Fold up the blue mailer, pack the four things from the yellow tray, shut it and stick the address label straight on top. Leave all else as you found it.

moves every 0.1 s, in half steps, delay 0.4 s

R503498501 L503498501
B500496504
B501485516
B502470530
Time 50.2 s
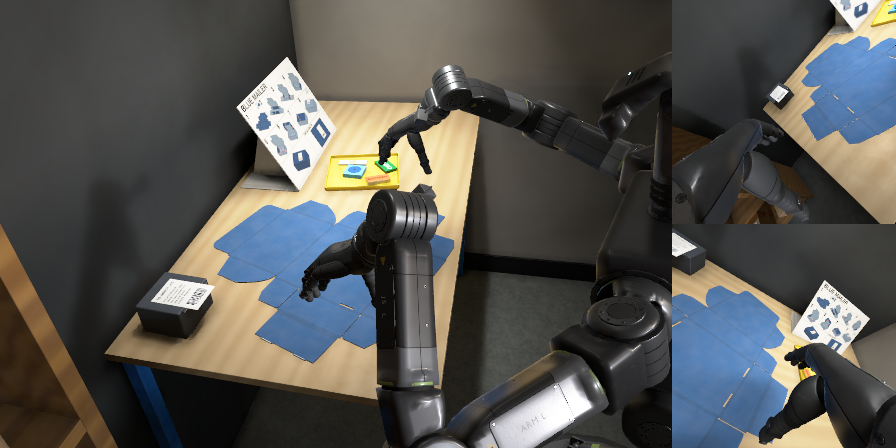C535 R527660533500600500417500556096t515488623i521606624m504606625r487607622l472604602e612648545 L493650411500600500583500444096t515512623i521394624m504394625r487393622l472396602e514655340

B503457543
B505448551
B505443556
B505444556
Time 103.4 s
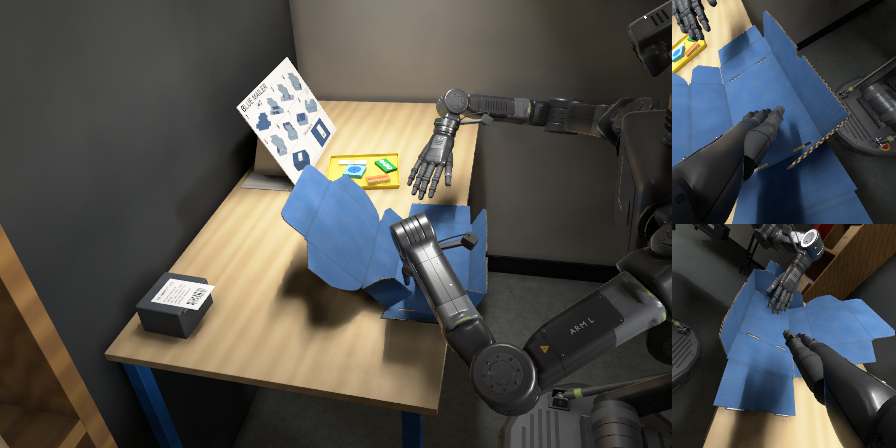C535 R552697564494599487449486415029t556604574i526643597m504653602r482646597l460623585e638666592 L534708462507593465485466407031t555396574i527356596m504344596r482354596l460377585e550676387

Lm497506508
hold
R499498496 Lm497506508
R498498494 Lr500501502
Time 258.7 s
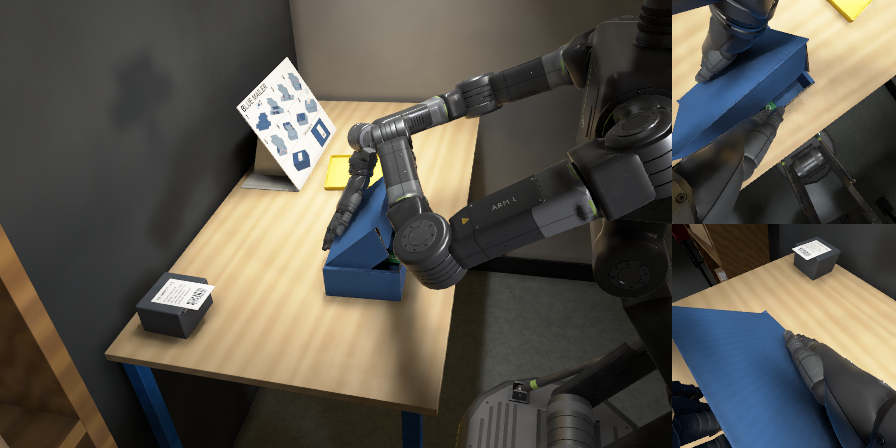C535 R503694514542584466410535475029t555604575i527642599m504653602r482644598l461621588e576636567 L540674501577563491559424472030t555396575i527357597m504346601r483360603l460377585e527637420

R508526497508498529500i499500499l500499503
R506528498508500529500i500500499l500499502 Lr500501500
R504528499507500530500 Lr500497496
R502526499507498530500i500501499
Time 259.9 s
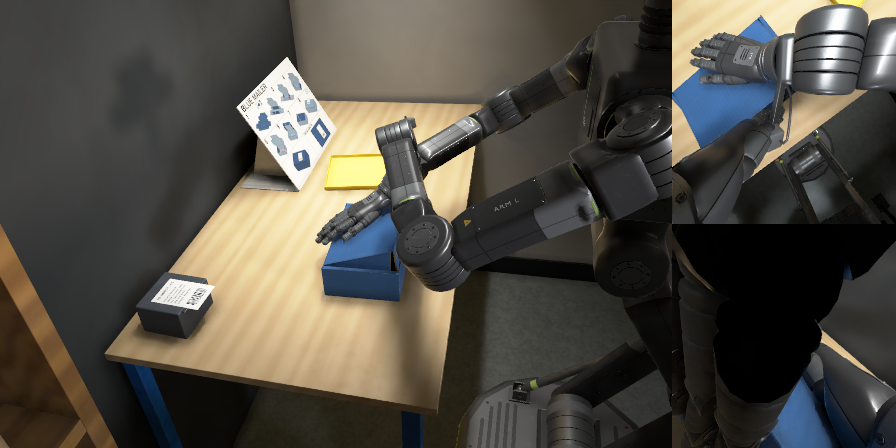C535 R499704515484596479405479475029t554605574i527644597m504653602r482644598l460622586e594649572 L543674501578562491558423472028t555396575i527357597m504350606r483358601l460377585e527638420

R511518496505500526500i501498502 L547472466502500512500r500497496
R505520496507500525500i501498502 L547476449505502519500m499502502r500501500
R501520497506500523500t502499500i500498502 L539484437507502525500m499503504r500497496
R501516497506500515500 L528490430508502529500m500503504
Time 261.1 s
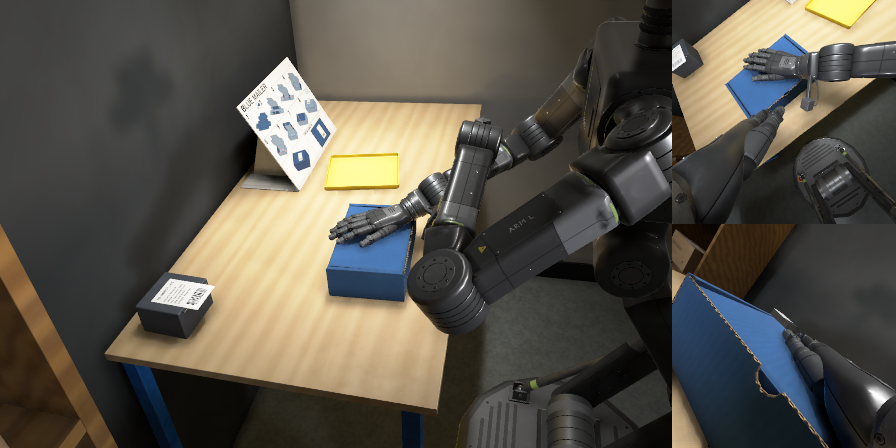C535 R502709514452587486418450472030t557604574i527644597m504653602r482644598l460622586e612665564 L557669476548588500582455464030t555396575i527357597m505346601r483358601l460377585e529637397

Ri500499501
hold
hold
L499498503
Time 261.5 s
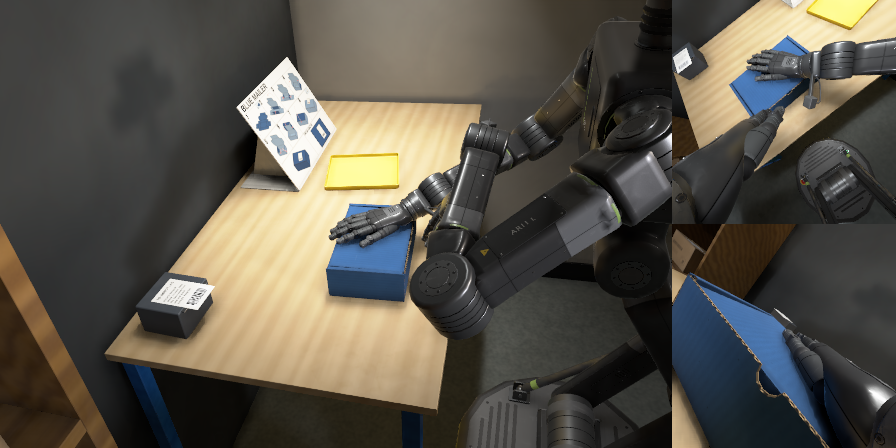C535 R502709514452587486418450472030t557604574i527645596m504653602r482644598l460622586e612665564 L557669475547588500582456464030t555396575i527357597m505346601r483358601l460377585e529637394

Rt499500501
hold
hold
Rt500499501 Lt502500500i500500501m500501501r500501500
Lt516514508i497507508m499516514r500503502
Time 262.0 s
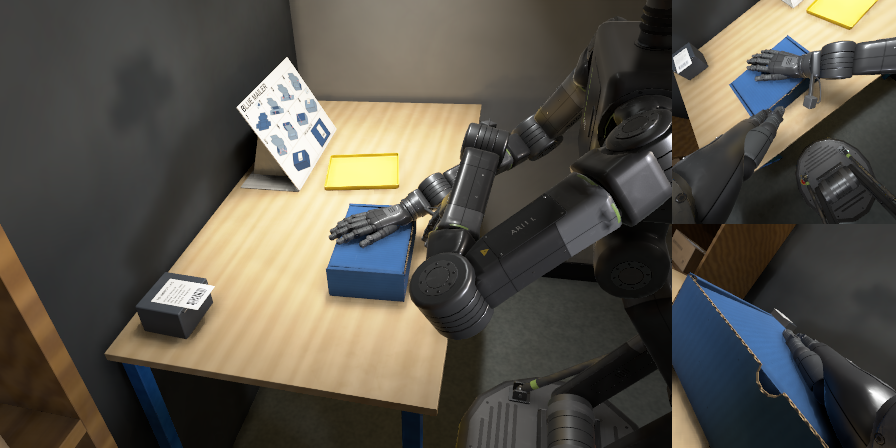C535 R502709514452587486418450472030t557604574i527644597m504653602r482644598l460622586e612665564 L557669475547588500582456464030t555396575i527357597m505346601r483358601l460377585e529637394

Rt500499501 Lt522541526i492518517m499563524r502538519l502516512
Lt505570541i490526520m500598496r505582504l509556517
Rt499500500 Lt465587542i492525516m502585460r507591463l517578490
Lt445574524i496521511m504542455r505555445l514561462
Rt499500500 Lt453545506i499512505r502515464l514523460
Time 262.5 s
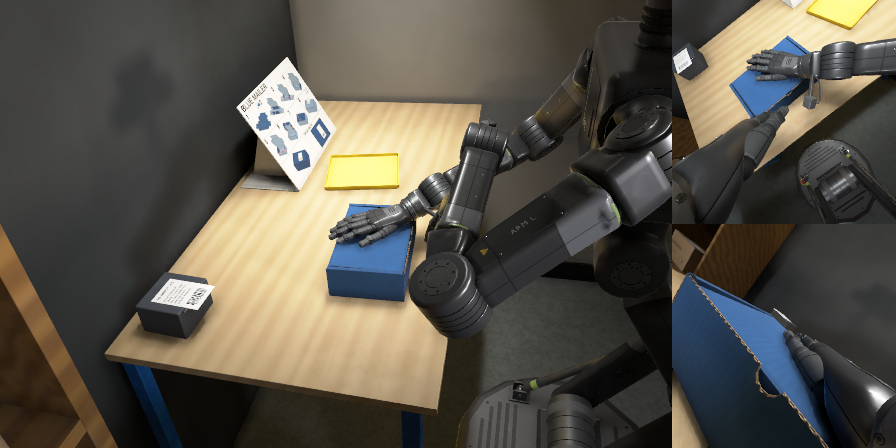C535 R502709514452587486418450472030t555604575i527644597m504653602r482644598l460622586e612665564 L557669475547588500582456464030t565404580i525361602m504358612r483363607l460378586e529637394

Lt476522497m500502493l505502481
Rt501500500 Lt489509497m500500495r500500495l502500494
Lr500499496l501500498
Lr500500498
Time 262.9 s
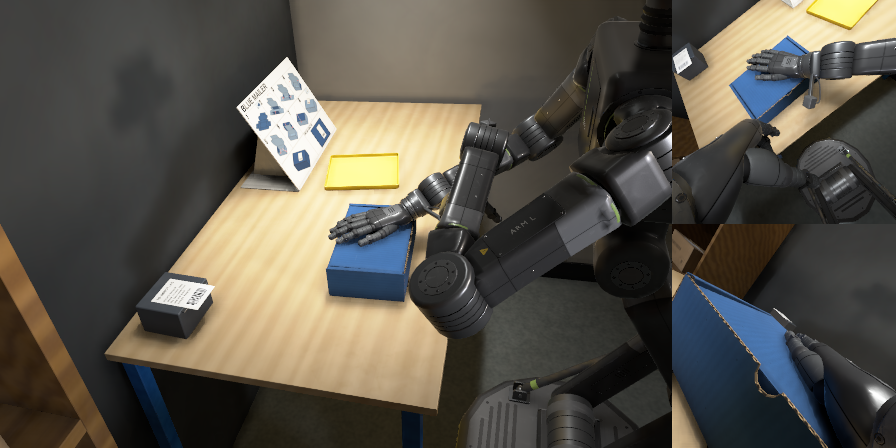C535 R502709514452587486418450472029t553604574i527644597m504653602r482644598l460622586e612665564 L557669475547588500582456464060t533498626i515392623m506456581r490460573l477460572e529637394

R502508499t502499500 L484496497501498504500t499491502i500511502r500500499
R502494499t503499501 L447490494507494514500t500485502i500516502
R502478499 L413484489513490525500t500484501i500516501e502470448
R501464497 L402480487515490529500t500489500i500512500
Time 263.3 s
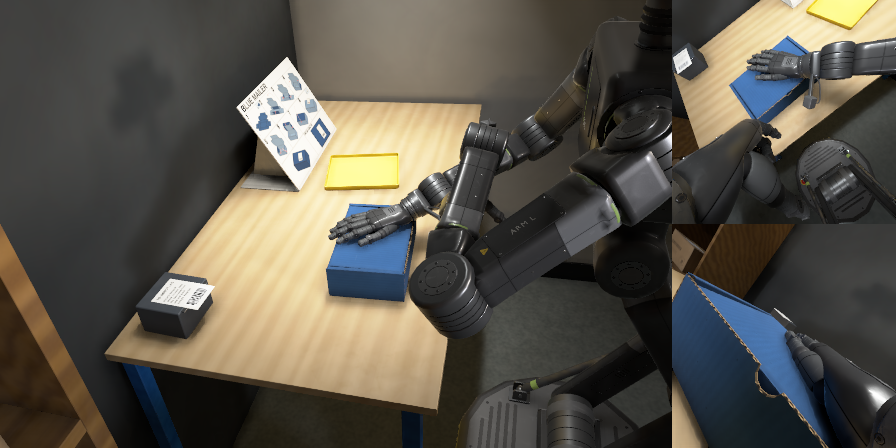C535 R502709514452587486418450472029t553605574i527644597m504653602r482644598l460622586e612665564 L557669475547588500582456464072t516512623i515395624m506456575r490460566l479461560e529637394

R503450501t501500500 L400480488515490531500t500490500i500512500
R507436508500496500500t500500499e491466544 L402480489514490531500t500488500i500512500
R513426517503494497500e486448561 L402482489513490529500t500488500i500512500
R517426524504490494500 L400482490511490530500t500490500i500505500
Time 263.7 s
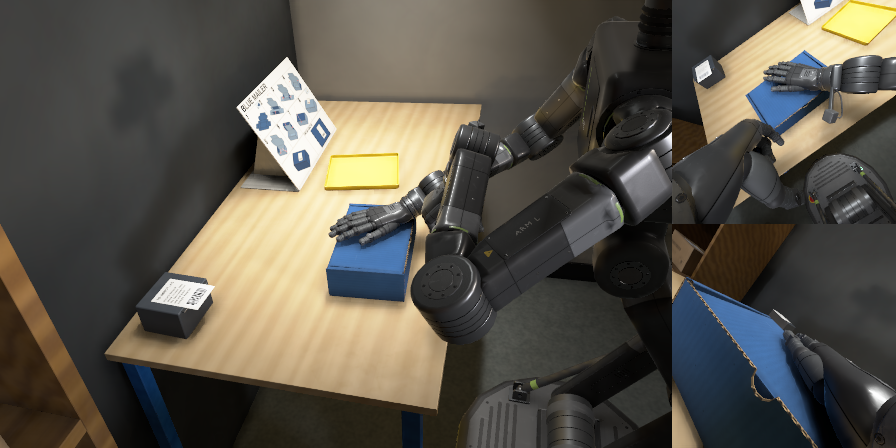C535 R502707514452587486418450472030t555604575i527644597m504653602r482644598l460622586e613665564 L546667475538592506587466465050t515498625i515410625m506456575r490460566l479461560e529634389

R524432530504488492500t498501500 L402482489512490532500t500492500i500505500
R528436536505486490500t500501500 L402482489512490532500t500497499i500507499m500500499l500500499
R532440540505484490500t498501500 L405484490509490531500t500501500i500501500l500501500e506492483
R533442543505482490500t501500500 L403484491510490533500t500499500i500501500l500501500
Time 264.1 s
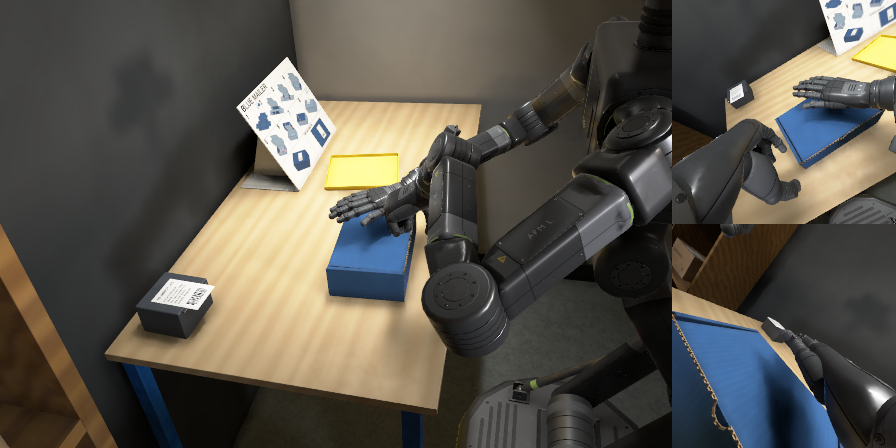C535 R504693516453587486418451469030t557603574i527644597m504653602r482644598l460622586e611658572 L522663472515597518595491470026t515483625i515427626m506456575r490460566l479461560e532629379

R534444547506480487500t500500501 L403482491510490533500t501488498i501510498m500500499r500499498l500500499
R532448548506480487500 L405484490510490533500t500497500i499500500m500500501r500499500l500499500
R533448550506480487500t501500500 L402484489510488533500m500500501r500500501
R534452551507480485500t499501500 L405484490509488531500e498508507
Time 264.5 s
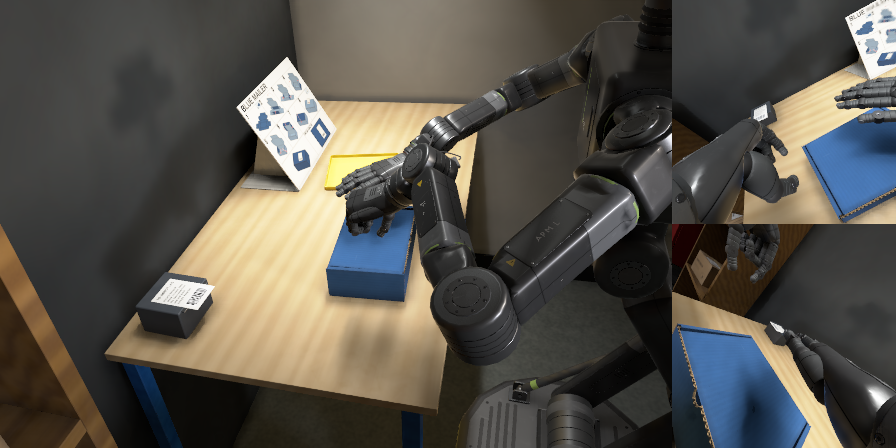C535 R510680524460590485419458459029t555604574i527644597m504653602r482644598l460622586e610642587 L499660471491596525596515477021t515479624i516430625m506456574r490460566l479461560e534628374

R532452552507478485500t501500500 L405484490507490531500e496508512
R532456552507478485500t501499500 L404484493508490533500e496514518
R531458550508478486500t501500500 L404486493508490533500
R531460550508478486500 L404484493508490533500
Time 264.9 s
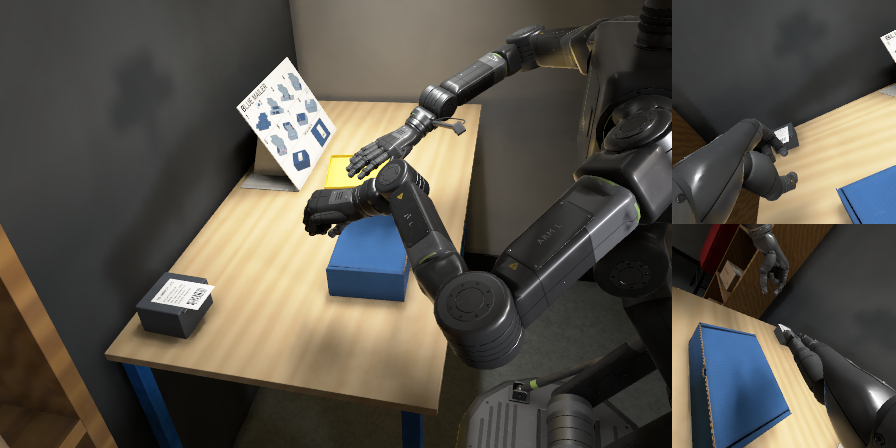C535 R517670534471594485423467446030t557604574i527644597m504653602r482644598l460622586e612620597 L477656469468590530592538486016t515475624i515431625m506456574r490460566l478461559e535629373

R526466542506482487500 L403484491505490532500
R516480522502490493500 L403486491504490533500e489524547
R507492506501496497500t498501500 L404486493504488535500e487522556
L400484494504488535500
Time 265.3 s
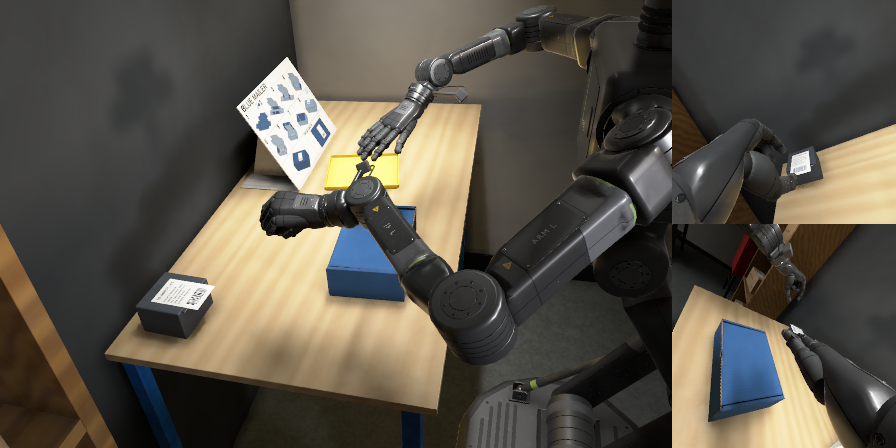C535 R524661545483598486429478433030t558603574i527644597m504653602r482644598l460622586e617609601 L455653467446578531581558494017t515476624i515430625m506456574r490460566l478461560e534631377

R499498498 L417486494504492528500
Rt501500500 L456494497502496516500
hold
hold
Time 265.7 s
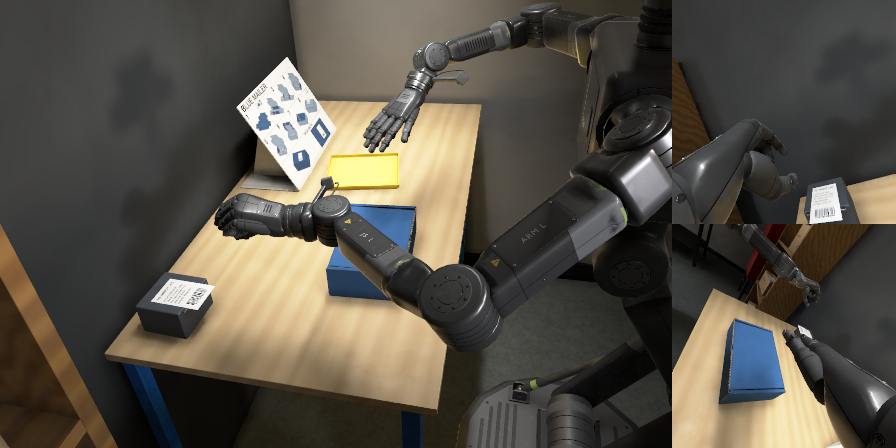C535 R527658550488598487433483427030t556604574i527644597m504653602r482644598l460622586e619607601 L433649465427562528565576501017t515476624i515430625m506456574r490460566l478461560e532636386

Rt499500500
Rt498501500
hold
Rt499500500
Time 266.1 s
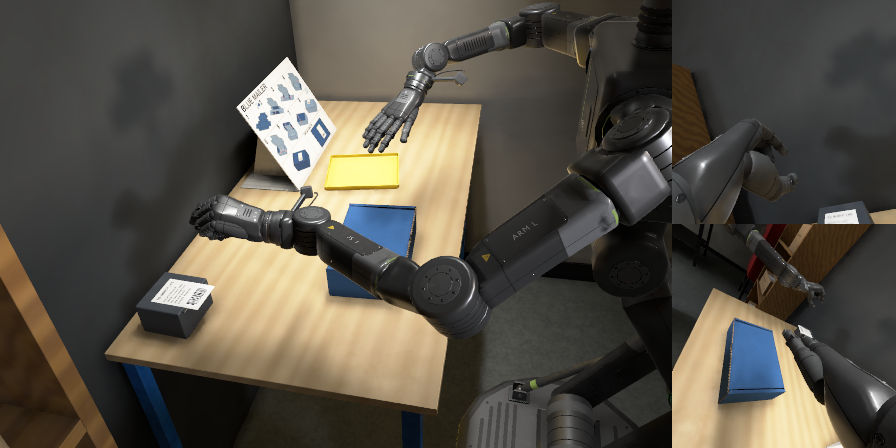C535 R527658550488599487433483427030t557604574i527644597m504653602r482644598l460622586e619607601 L424648465421555526557582503017t515476624i515430625m506456574r490460566l478461560e530638394

L503496497
hold
hold
hold
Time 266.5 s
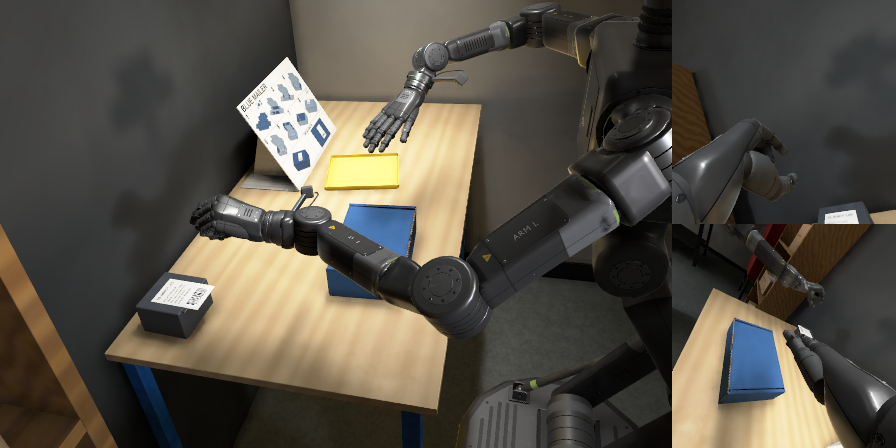C535 R527658550488599487433483427029t556604574i527644597m504653602r482644598l460622586e619607601 L425648465420555526557582504017t515476624i515430625m506456574r490460566l478461560e530638394

L502498499
R501504497e499516498 L502504499e505520509
R501516497e501542497 L502516499e517554517
R502532499e503566497 L502534499e522582526
R502544499e502578495 L502546499e526594531
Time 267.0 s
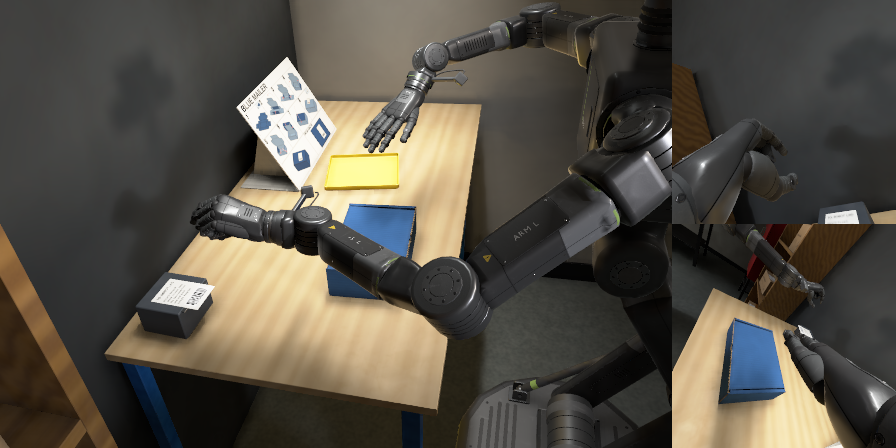C535 R527658550488599487433483427030t556604574i527644597m504653602r482644598l460622586e619607601 L425648465420554526557582504017t515476624i515430625m506456574r490460566l478461560e530638394

R502554499e500580496 L502554499e528594536
R501550497e499570496 L501550497e522582530
R501544497e499562498 L501544497e515572524
R501540497500500500500e499560498 L501542497e513568523
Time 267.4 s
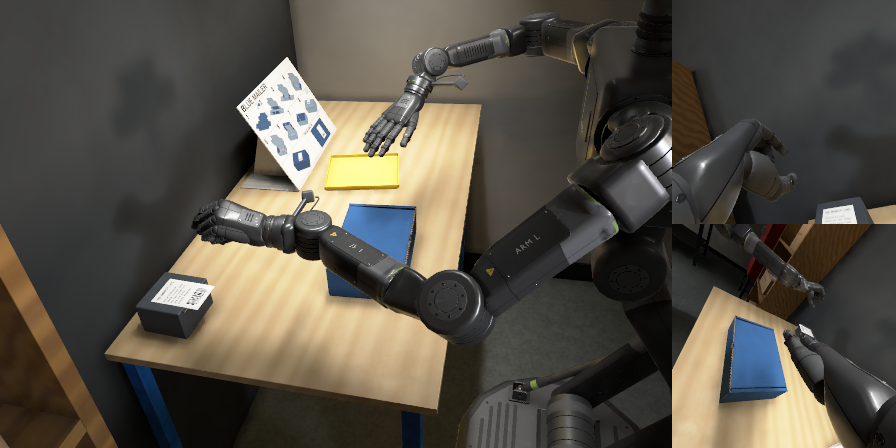C535 R527661550488598487433483427030t556604574i527644597m504653602r482644598l460622586e619615601 L425651465421555526558582504017t515476624i515430625m506456574r490460566l478461560e533648397

R501540497e497560499 L502540499e513566523
R501540497e497560499 L502540499e511566524
R502538499e497558499 L501538497e510564522
R502538499e497560499 L501540497e512566526
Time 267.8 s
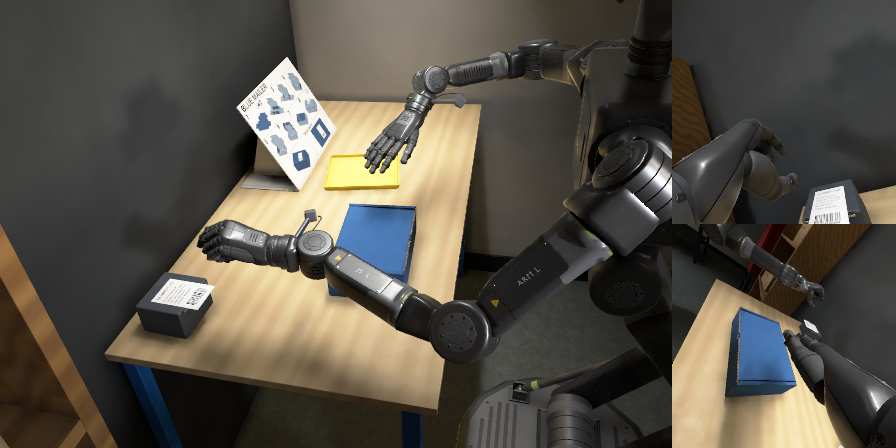C535 R527672550488598487433483427030t556603574i527644597m504653602r482644598l460622586e620630600 L425662465421555526557582503017t515476624i515430625m506456574r490460566l478461560e538666403

R501536497e497562499 L501534497e510566528
R501528497e496560500 L502524499e508562527
R501514497e497548499 L503512497e508546527
Re499526496 L503500497e508522523
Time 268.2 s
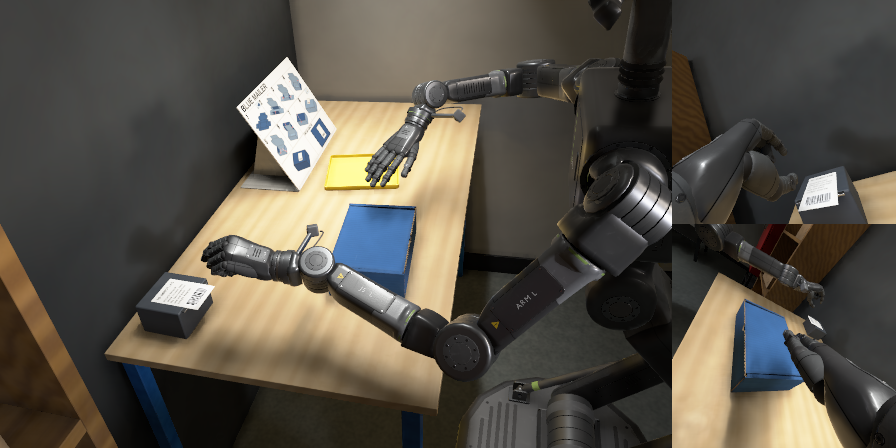C535 R527682550488598487433483427030t556603574i527644597m504653602r482644598l460622586e620643600 L425672465421555526557582503017t515476624i515430625m506456574r490460566l478461560e540679408

R501496497 Le506506515
L501498497
hold
hold
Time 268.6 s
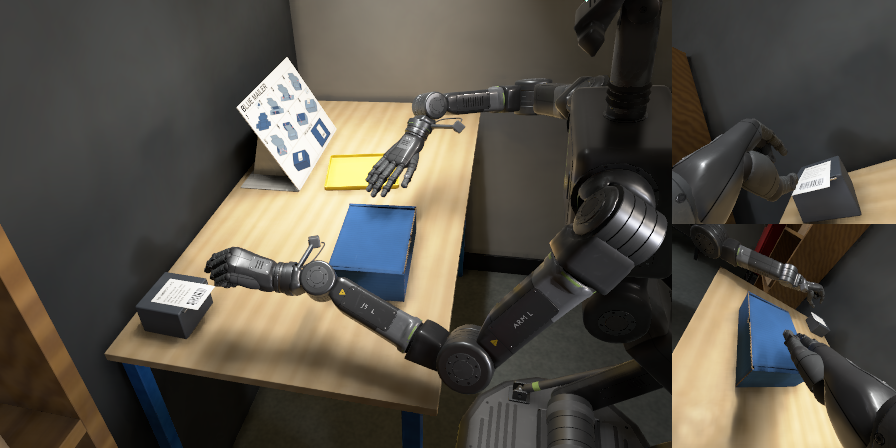C535 R527688550488598487433483428030t556603574i527644597m504653602r482644598l460622586e619654599 L425678465421555526557582504017t515476624i515430625m506456574r490460566l478461560e542692413

L485524501502498506500
L474550503503496509500
L475566507503498508500
L481558507
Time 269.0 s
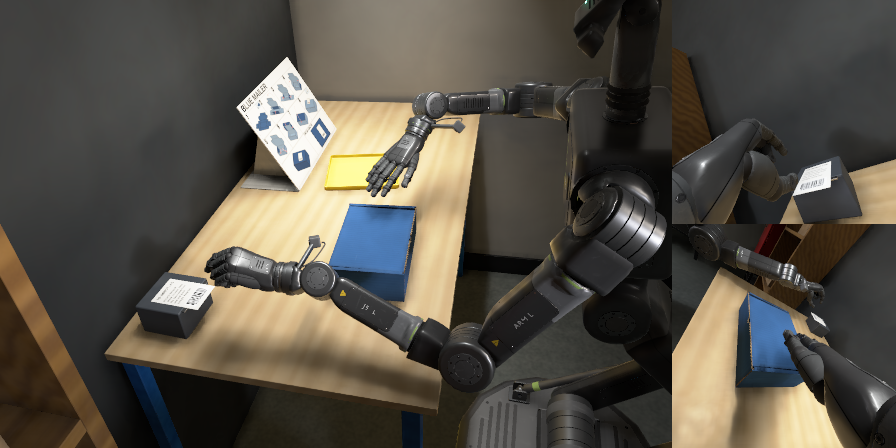C535 R527688550488598487433483427030t556603574i527644597m504653602r482644598l460622586e619655599 L425678465420555526557582504017t515476624i515430625m506456574r490460566l478461560e543692414

L485548506
L483532506
L479516508
L477504506e473468520
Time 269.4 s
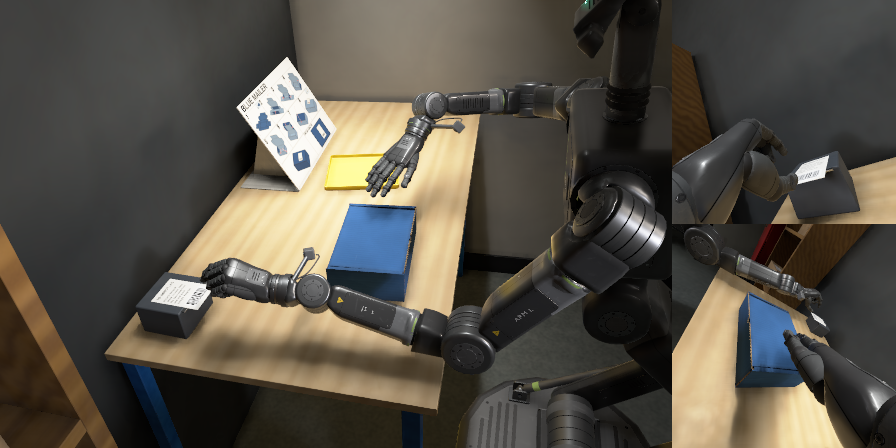C535 R527688550488598487433483427030t556603574i527644597m504653602r482644598l460622586e619655599 L420686465418550526553584506017t515476624i515430625m506456574r490460566l478461560e546694428

L484500502e482482502
Le491494499
hold
hold
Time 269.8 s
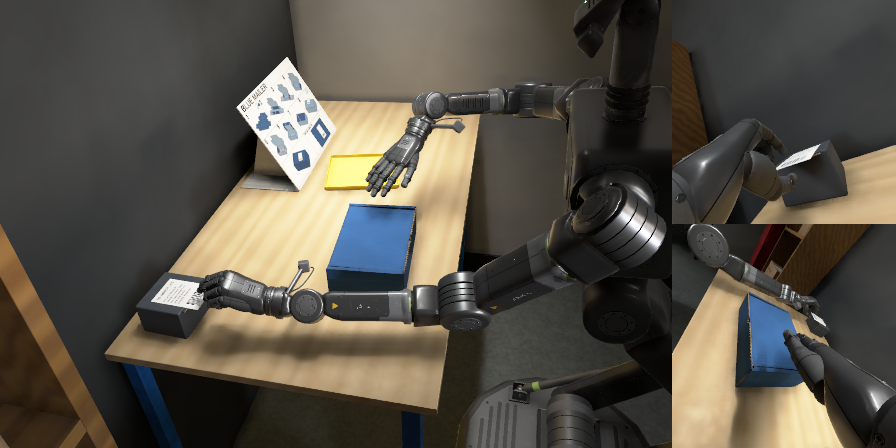C535 R527688550488598487433483427030t556603574i527644597m504653602r482644598l460622586e619655599 L416694468417550526553585506017t515476624i515430625m506456574r490460566l478461560e545687445

hold
hold
hold
L502496495
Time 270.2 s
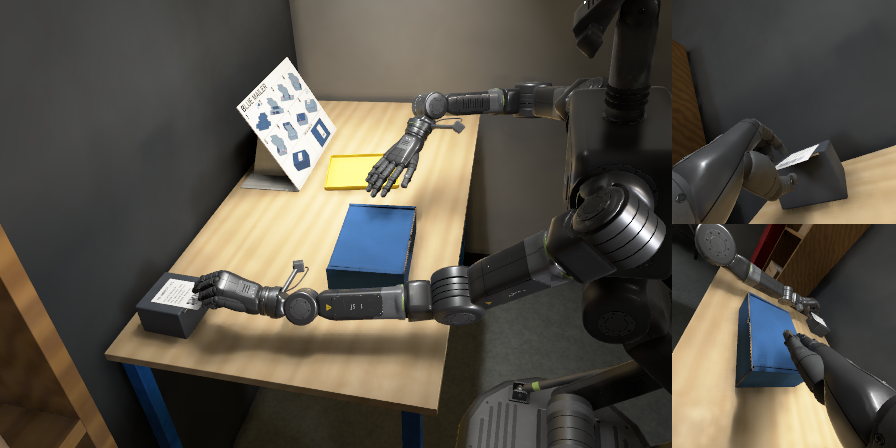C535 R527688550488598487433483427030t556603574i527644597m504653602r482644598l460622586e619656599 L414694468417550526553585506017t515476624i515430625m506456574r490460566l478461560e543685446

hold
hold
hold
Lt500495500i500505500
hold
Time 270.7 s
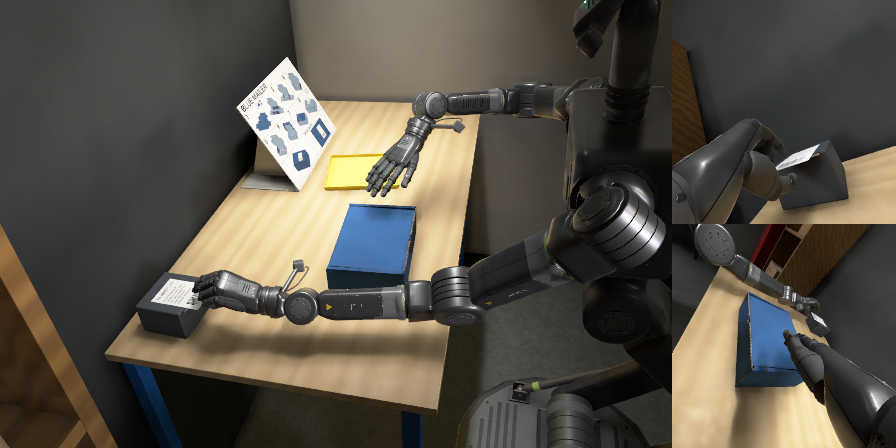C535 R527688550488598487433483427030t556603574i527644597m504653602r482644598l460622586e619655599 L414694468417550526553585506017t515476624i515430625m506456574r490460566l478461560e543685445

Lt500495500i500505500
L501498497t500495500i500505500
Li501505500
Lt500496500i501506500
Lt500496500i501505500
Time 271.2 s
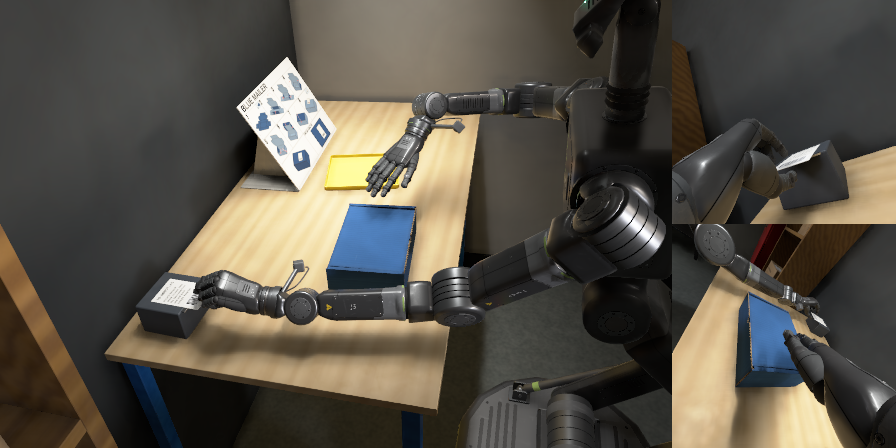C535 R527688550488598487433483427030t556603574i527644597m504653602r482644598l460622586e619655599 L414694468417550526553585506011t515472624i515434625m506456574r490460566l478461560e543686445

Lt500496500i500505500
Lt499495500i500505500
Lt499495500i500506500
Lt500495500i501505500
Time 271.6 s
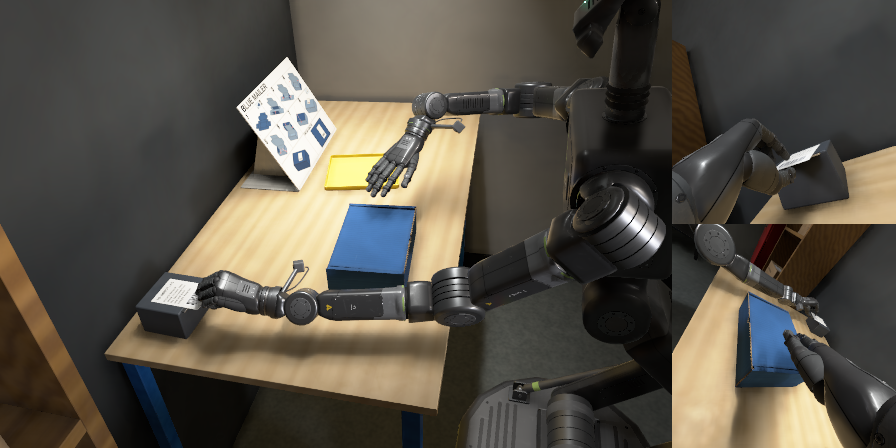C535 R527688550488598487433483427030t556603574i527644597m504653602r482644598l460622586e619656599 L414694468417550526553585506003t515467624i516441626m506456574r490460566l478461560e543686445

Li500502500
Lt501489496i502512495m500500499r500500499l500500499
Lt503477490i504523489m500500497r500500497l500500497
Lt505469484i507532482l501500497
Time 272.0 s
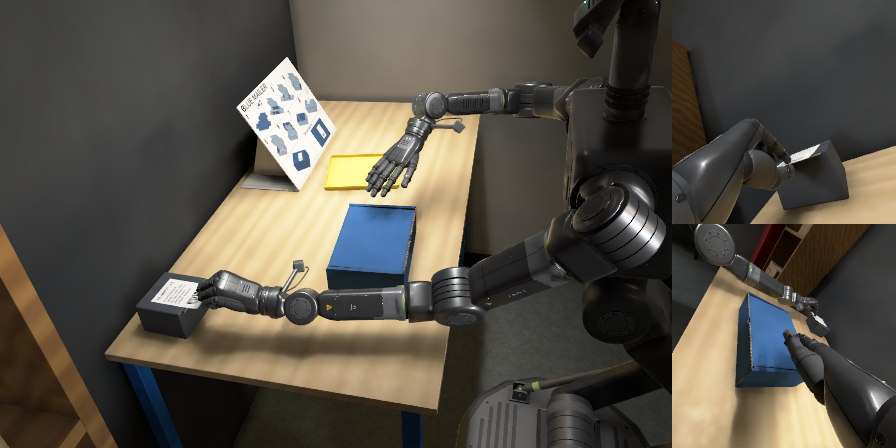C535 R527688550488598487433483427030t556603574i527644597m504653602r482644598l460622586e619656599 L414694468417550526553585506000t515462625i516446626m506456574r490460566l478461560e543686445

Lt504471485m500500497r500500497
Lt504471485i506532482m500500497r500500497l501499498
Lm500500497r500500497l501500498
Lm500500497r500500497l500500498
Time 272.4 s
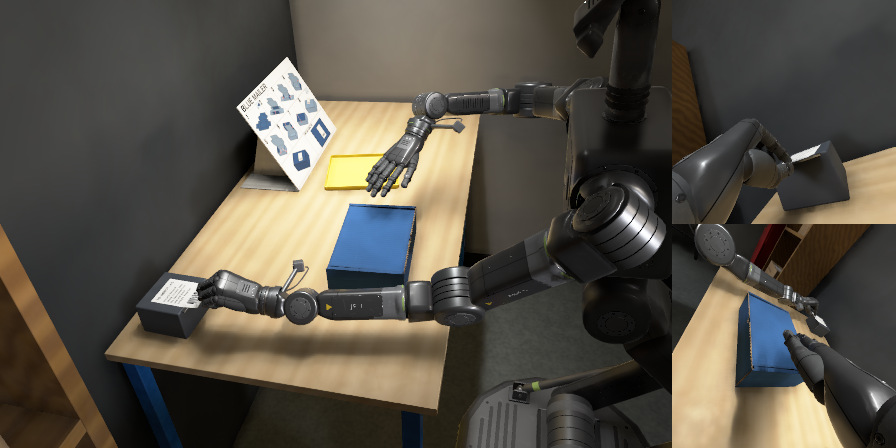C535 R527688550488598487433483427030t556603574i527644597m504653602r482644598l460622586e619656599 L414693468417550526553585506000t515459624i517448626m506456572r490460564l478461558e543685445

Lm500500497r500500497l500500498
hold
L501502497m500500497r500499498l500499498
L501490497
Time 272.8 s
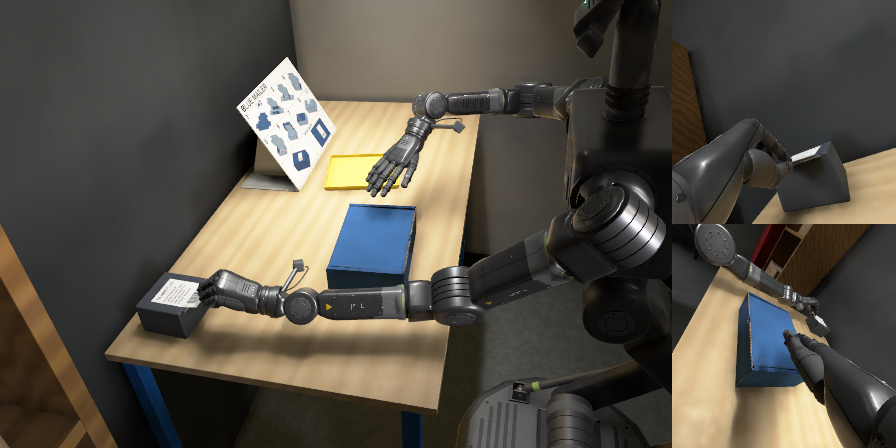C535 R527688550488598487433483427030t556603574i527644597m504653602r482644598l460622586e619656599 L414693468417549526552585506000t515458624i517448626m506456569r490460561l479460555e543685445

L501478497
L503460497m500499498r499499499l500499499
L505440496
L505428496
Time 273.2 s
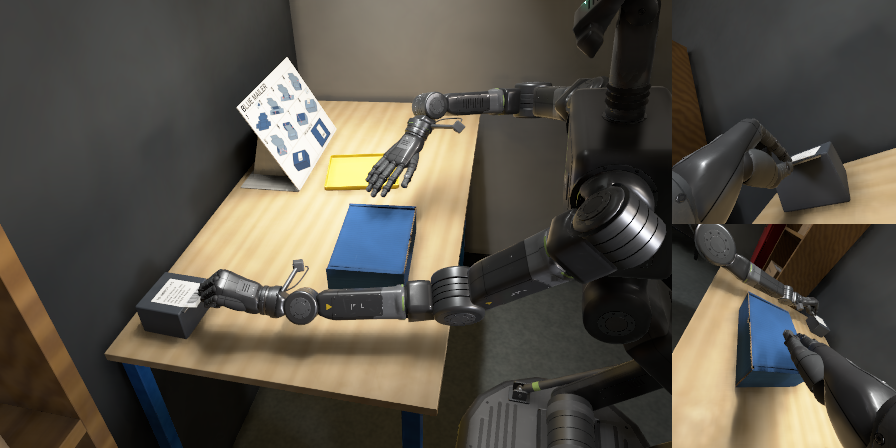C535 R527688550488598487433483427030t556603574i527644597m504653602r482644598l460622586e619656599 L414693468417549526552585506000t515458624i517448626m506456566r491460558l479460553e543685445

L503424497r500499499
L509418495e469490416
L521412494
L543424495
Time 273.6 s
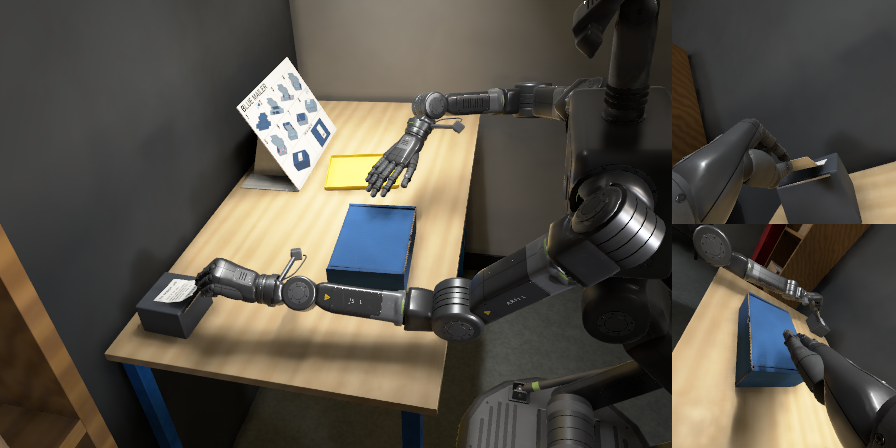C535 R527688550488598487433483427030t556603574i527644597m504653602r482644598l460622586e619655599 L414684468417550526553585506000t514457623i517449625m506455563r490459557l478458551e542688439

L565442502
L580470515501500502500e528526473
L586490532501498504500e536530487
L590498542501498504500e534528489
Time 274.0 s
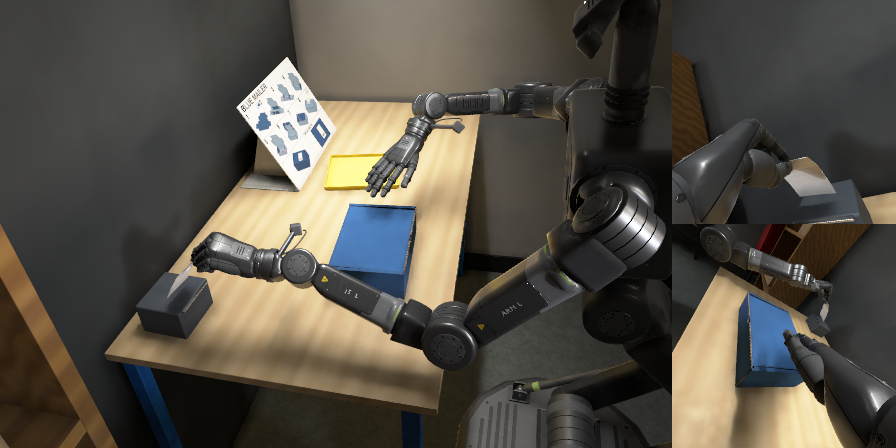C535 R527688550488598487433483427030t556603574i527644597m504653602r482644598l460622586e619656599 L417667467417550526553585506000t514457623i517449625m506455563r490458556l478458551e536687422

L589500544503498503500t506473486r500499499e535528498
L591500543501498504500e531524497
L591500543502496506500e525518497
L591498543e520514497
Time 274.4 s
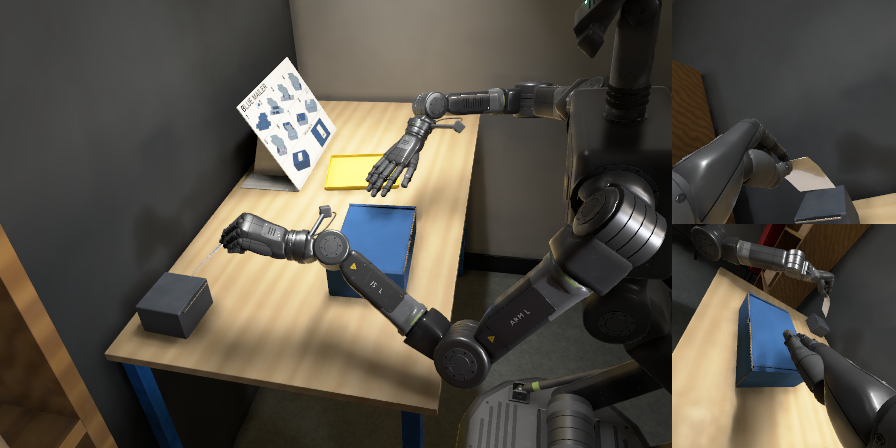C535 R527688550488598487433483427030t556603574i527644597m504653602r482644598l460622586e619655599 L434662472417549525552585507000t514457623i517449625m506455563r490458556l478458551e541691415

L588498542501498504500e512508498
L591498543501498504500e515510505
L591500543501496504500e509506507
L589498544501498504500e496498508
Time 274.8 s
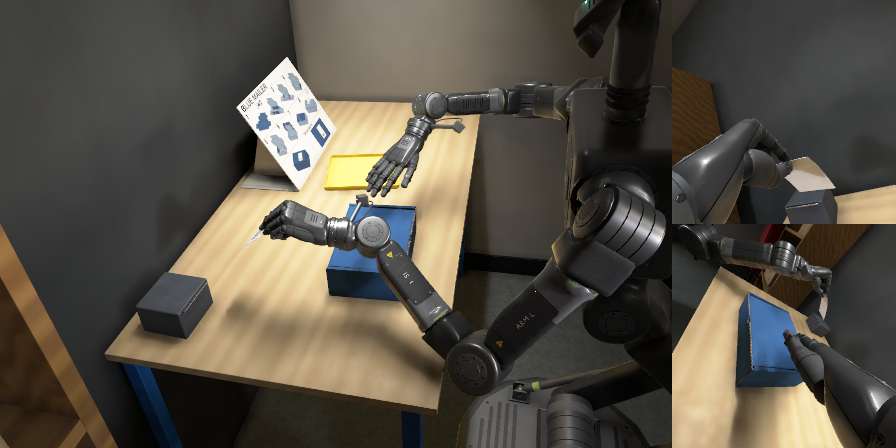C535 R527688550488598487433483427030t556603574i527644597m504653602r482644598l460622586e619656599 L453662481415546524549586509000t514457623i517449625m506455563r490457556l478458551e548696414

L588496542500498504500e502502518
L587498540501496504500e519512535
L589498544
L589498546501498502500
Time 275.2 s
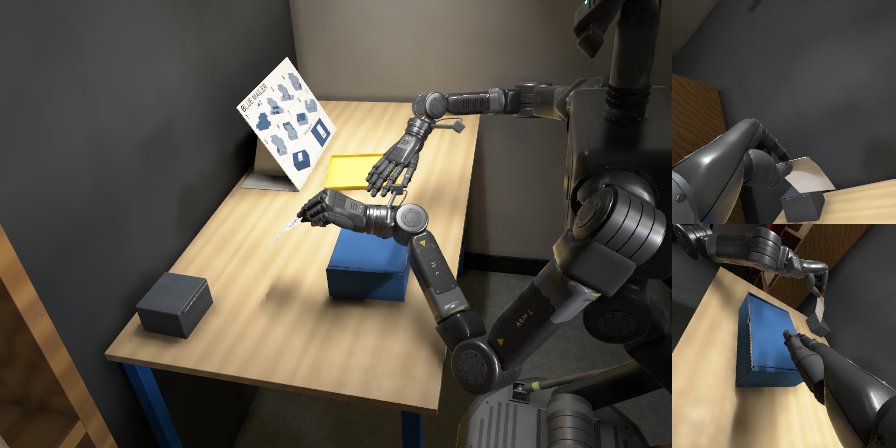C535 R527688550488598487433483427030t556603574i527644597m504653602r482644598l460622586e619655599 L472662491413544523547587510000t514457623i517449625m506455563r490457556l478458551e550698415

L591498545499498503500
L591498543499498503500t507473486
L588500542501498504500e525504546
L578508537503498509500e502494529
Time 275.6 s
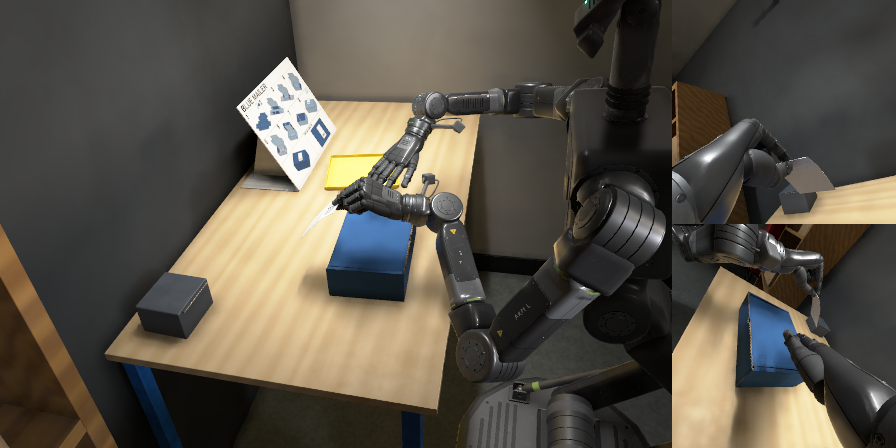C535 R527688550488598487433483427030t556603574i527644597m504653602r482644598l460622586e619656599 L490662500412542522545588512000t514457623i517449625m506455563r490457556l478458551e554700421

L565520532503498514500e487490517
L539542518503498520500e477490496
L514558503505500524500e482496479
L500542496504500518500e491500480
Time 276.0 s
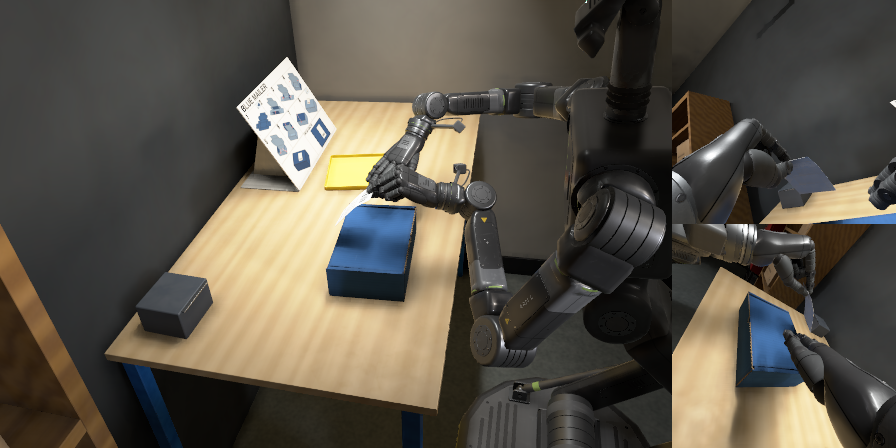C535 R527688550488598487433483427030t556603574i527644597m504653602r482644598l460622586e619656599 L509663510411540521543590513000t515457623i517449625m506455563r490457556l478458551e562703431

L499518496
hold
hold
hold
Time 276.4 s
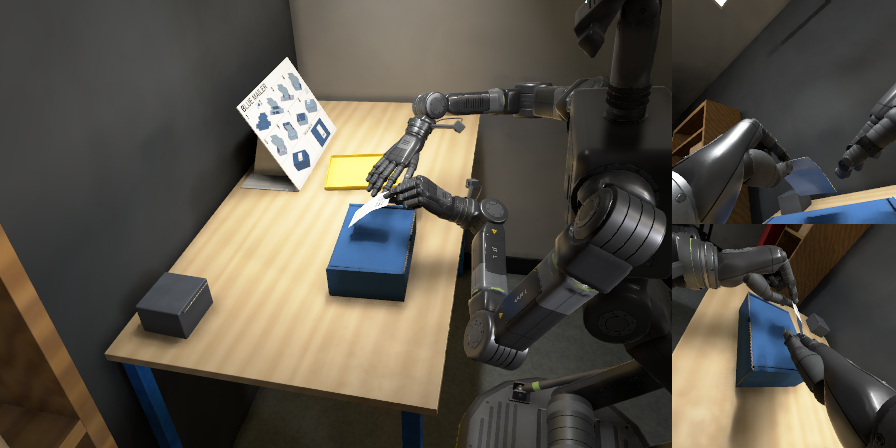C535 R527688550488598487433483427030t556603574i527644597m504653602r482644598l460622586e619656599 L516670513406527521530594515000t515457623i517449625m506455563r490457556l478458551e559701430

hold
hold
L499498498
hold
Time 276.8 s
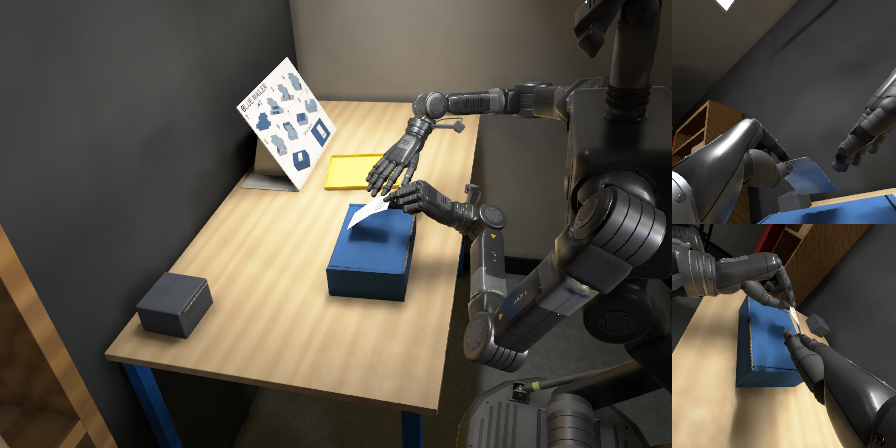C535 R527688550488598487433483427030t556603574i527644597m504653602r482644598l460622586e619656599 L516672513405524521528595516000t515457623i517449625m506455563r490457556l478458551e558701430

hold
R501516497 L492512501508496499500
R501530497 L486522503514492497500
R501524497 L490516502509492497500
L496504500504496499500
Lt508473486i506531482
hold
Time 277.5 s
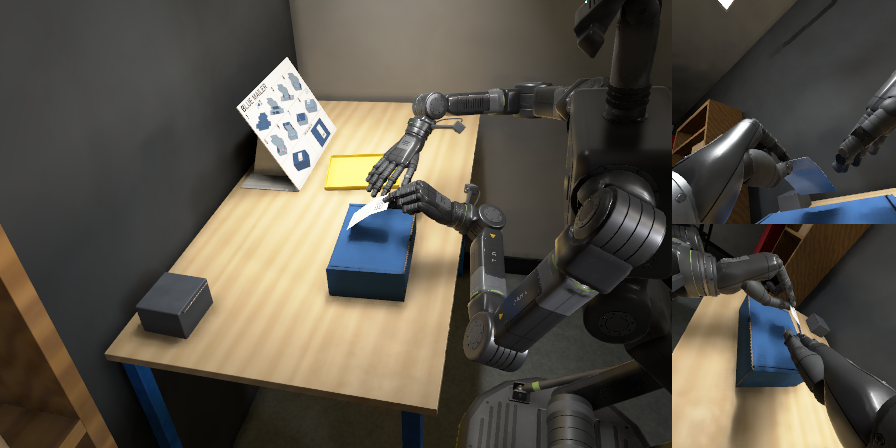C535 R527689550488598487433483427030t556603574i527644597m504653602r482644598l460622586e619656599 L515673513405524520528594518000t515457623i517449625m506455563r490457556l478458551e559701430

hold
R499498498
R499502498 L501500497
R499514498 L505510496500500496500
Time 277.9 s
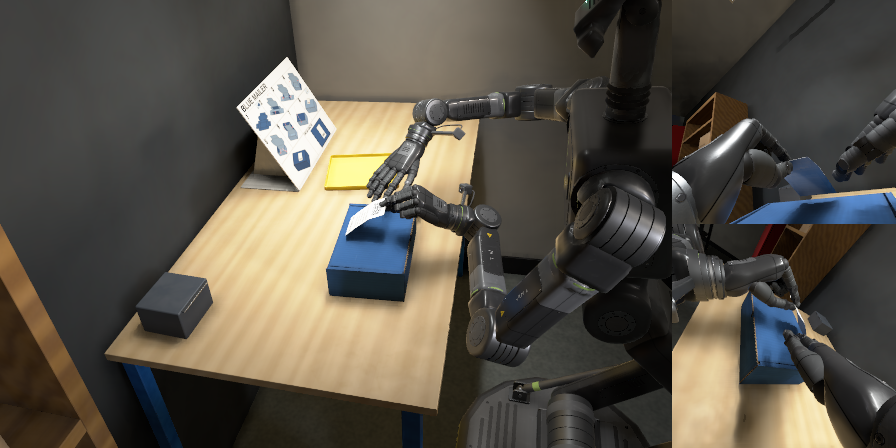C535 R527693550488598487433483427030t556603574i527644597m504653602r482644598l460622586e619657599 L514675514405524518528593524000t515457623i517449625m506455563r490457556l478458551e560701433

R501526497 L507522495499500492500
R501520497 L509528497498500488500
L509528497497500486500
L509524497497500480500
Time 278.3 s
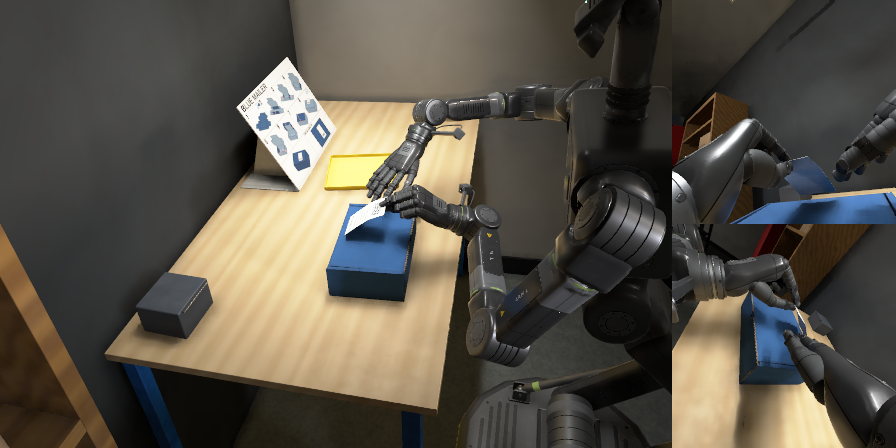C535 R527693550488598487433483427030t556603574i527644597m504653602r482644598l460622586e619657599 L514675514405524518528593524000t515457623i517449625m506455563r490457556l478458551e560701433

L509522497494500472500e516506503
L508520497493500469500e505500507
L506518498492500467500e491494510
L501514497494500466500e483490513
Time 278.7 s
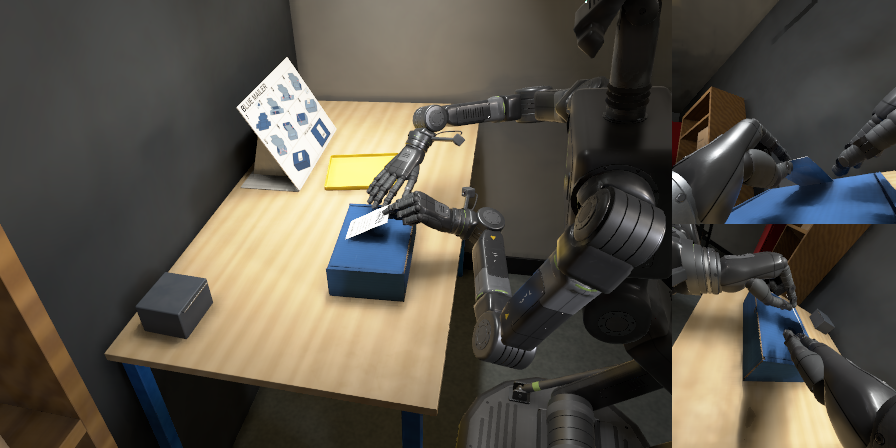C535 R527697550488598487433483427030t556603574i527644597m504653602r482644598l460622586e620658598 L516681513407532518536591522000t515457623i517449625m506455563r490457556l478458551e563703432

L501512497493500469500e481488513
L501506497495500481500e486492509
hold
L499502498
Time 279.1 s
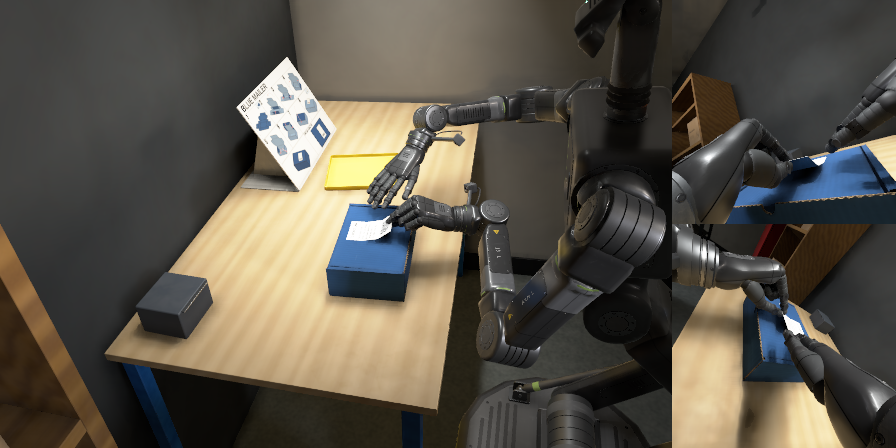C535 R527697549488598487433483427030t556603574i527644597m504653602r482644598l460622586e620658598 L517687513416552516554582518000t515457623i517449625m506455563r490457556l478458551e564703433

hold
hold
R476508481490490508500
R455520463481482513500
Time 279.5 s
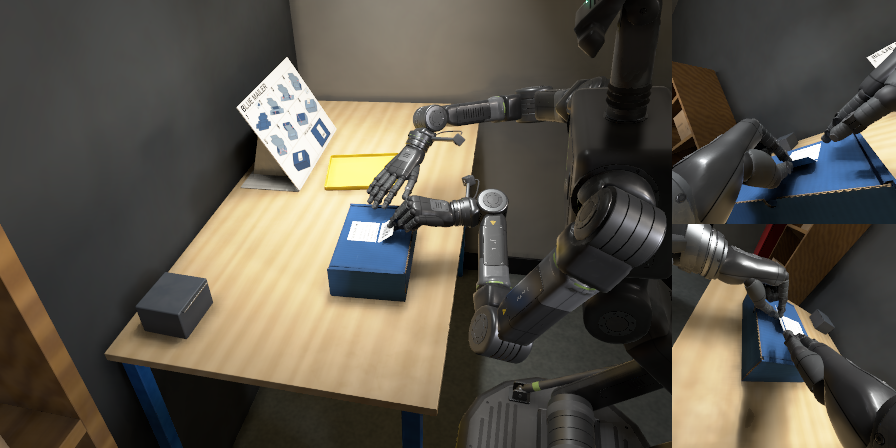C535 R527697549488598487433483427030t556603574i527644597m504653602r482644598l460622586e620658598 L518689513425564514566574515000t515457623i517449625m506455563r490457556l478458551e562702435

R442526453478478516500
R443524455478478516500
R456526461483482513500
R471526474490488508500
